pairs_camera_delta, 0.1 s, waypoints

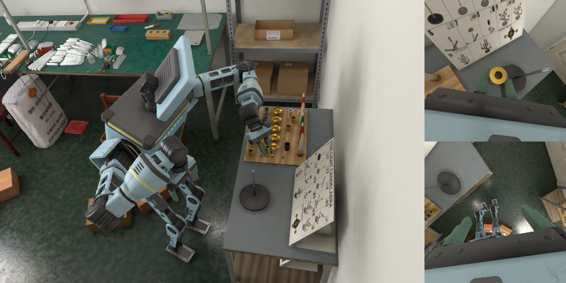R -99 164 1272, 12 67 74, -57 65 -49, 110. L 256 51 1577, 44 88 16, -84 47 -28, 24. Base. Camera 1445, -12 -67 -73

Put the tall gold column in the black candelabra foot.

R: position x=+0 y=+0 z=+0 rotation rx=-0.2 ry=-0.5 rz=-0.4 | L: position x=-58 y=+26 z=-77 rotation rx=+0.7 ry=+6.0 rz=+7.2 grip=-9 | base forward=+0 left=+0 turn_left=+0.0
